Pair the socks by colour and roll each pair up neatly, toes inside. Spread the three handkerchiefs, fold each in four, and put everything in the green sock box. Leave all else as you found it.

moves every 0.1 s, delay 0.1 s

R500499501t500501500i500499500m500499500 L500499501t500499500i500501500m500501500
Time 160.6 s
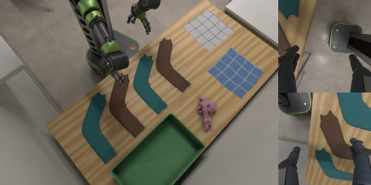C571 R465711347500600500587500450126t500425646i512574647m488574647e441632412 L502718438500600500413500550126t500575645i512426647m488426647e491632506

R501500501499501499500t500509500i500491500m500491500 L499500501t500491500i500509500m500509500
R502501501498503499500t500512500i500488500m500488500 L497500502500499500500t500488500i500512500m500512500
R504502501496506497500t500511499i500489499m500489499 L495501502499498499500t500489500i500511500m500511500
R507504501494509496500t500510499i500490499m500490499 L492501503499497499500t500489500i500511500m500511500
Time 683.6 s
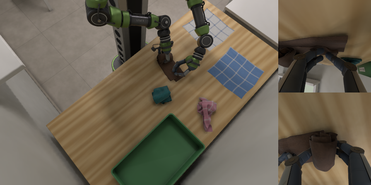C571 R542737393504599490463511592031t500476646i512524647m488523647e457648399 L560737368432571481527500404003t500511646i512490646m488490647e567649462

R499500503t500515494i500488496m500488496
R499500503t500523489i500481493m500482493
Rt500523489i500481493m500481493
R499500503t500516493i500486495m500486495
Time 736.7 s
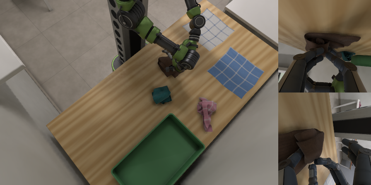C571 R546727385459561568469420552093t500444646i512554647m488553647e493650396 L558730386433560456555501416004t500511646i512490647m488490647e555650491

R501497497492499495500t500501500
R501497497491500494500
R500498498489500493500
R500499499488500493500
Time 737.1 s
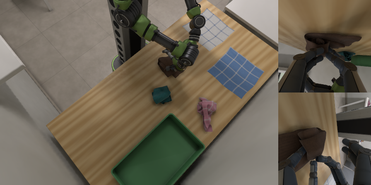C571 R547727384462568562464427558092t500445645i512554647m488554647e490650398 L558730386433560456555501416004t500511646i512490647m488490647e555650491

R499500500487500492500
R499501501486500491500
R498503502485500490500
R497505503484500490500
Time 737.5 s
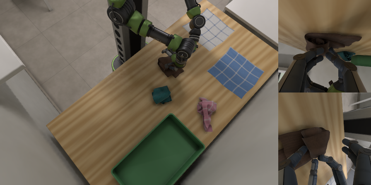C571 R547727384469581551458441569092t500445646i512554647m488554647e482651402 L558730386433560456555501416004t500511646i512490647m488490647e555650491

R497506503483500490500
R497507503482500489500
R497508504482500489500
R497508504483500489500
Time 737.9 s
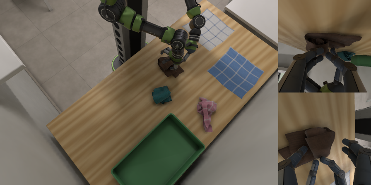C571 R547730384480592533452461579092t500445646i512554647m488554647e472651406 L558730386433560456555501416004t500511646i512490647m488490647e555650491

R498508504484500489500
R498507503484500490500
R498507503485500490500
R498507503485500490500
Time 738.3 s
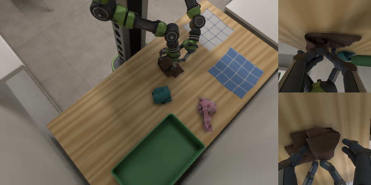C571 R546733385492599512448486585092t500445646i512554647m488554647e461649407 L558730386433560456555501416004t500511646i512490647m488490647e555650491

R498507503486500491500
R498507503487500491500
R499506503488500492500
R499506502490500493500
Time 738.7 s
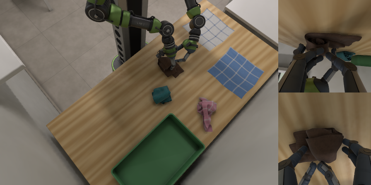C571 R546735385502600497448503585092t500445646i512554647m488554647e457648405 L558730386433561456555501416004t500511646i512490647m488490647e555650491

R499505501492500495500
R499504501494500496500
hold
R500501501498500499500
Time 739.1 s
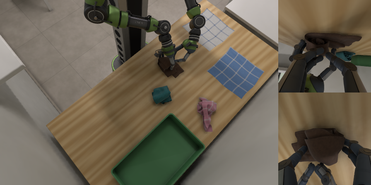C571 R546737385508599488448515584092t500445646i512554647m488554647e455647402 L558730386433561456555501416004t500511646i512490647m488490647e555650491

hold
R500500500
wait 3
R500500501t500504500i500496500m500496500
R500501501499500500500t500512500i500489500m500488500
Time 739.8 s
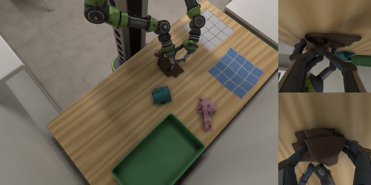C571 R546737385508599487449515584092t500445646i512554647m488554647e455648402 L558730386433561456555501416004t500511646i512490647m488490647e555650491

R501501500i500489500m500488500
R500501500500500500500t500511500i500489500m500488500
R500501500501500500500t500512500i500488500m500488500
R500501500502500501500t500512500i500488500m500488500
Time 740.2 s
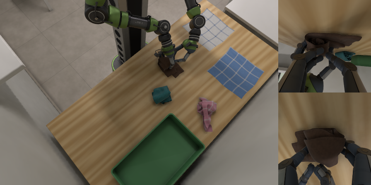C571 R546737385508599486449516584069t500457646i512543647m488542647e455648402 L558730386433561456555501416004t500511646i512490647m488490647e555650491

R500501500t500512500i500488500m500488500
R500501500502500501500t500512500i500488500m500488500
Rt500513500i500488500m500488500
Rt500502500i500498500m500499500
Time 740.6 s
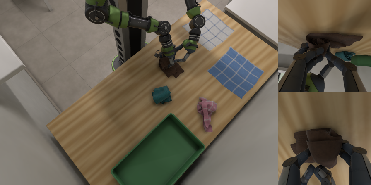C571 R546738385507599488448514585041t500471646i512529647m488528647e456648402 L558730386433561456555501416004t500511646i512490647m488490647e555650491

Rt500511497i500491498m500491498
R500500501499500499500t500521492i500483495m500483495 L500499501
R500500501498500499500t500527488i500478492m500478492 L501498501
R499501501t500520491i500483494m500483494 L502496502
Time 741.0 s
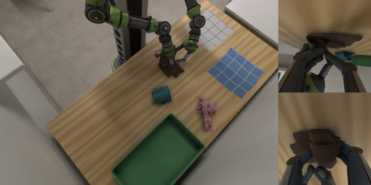C571 R546738385507599489448513585018t500483644i512519645m488518645e456648402 L558730386433561456555501416004t500511646i512490647m488490647e555650491

R499501500498500499500t500514494i500488496m500487496 L503494502
Rt500511496i500491497m500489497 L504492503499500500500
R500500499498500499500t500509497i500493498m500491498 L505491503
R501500499497500499500t500508498i500494499m500492498 L506491503
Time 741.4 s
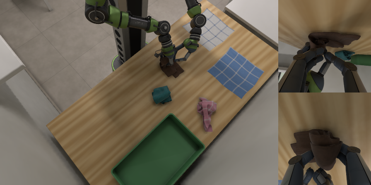C571 R546738385508599487449516584012t500486643i512516645m488516645e456648402 L559728387433560456555500416004t500511646i512490647m488490647e554650492

R501500498497500498500t500507498i500495499m500493498 L507492504
R502500497497500498500t500506499i500495499m500494499 L508492504
R502500497497500498500t500504499i500496499m500496499 L508493505
R502501497497500498500t500503499i500497499 L508493505
